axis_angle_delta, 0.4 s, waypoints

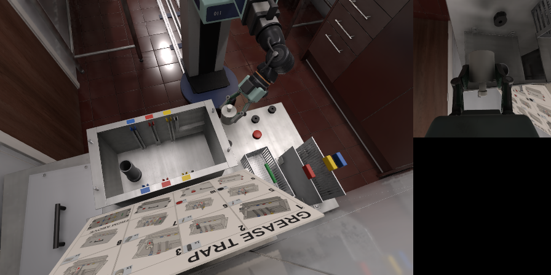R 607 -186 145, 22 -70 -68, 97 26 5, 51. Camera 931 -418 767, -38 19 -91, 32 95 6

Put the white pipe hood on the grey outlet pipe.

position: 3.2 -2.0 10.5; rotation: 0.60 -0.26 -0.75 8.6; gripper: 4.1
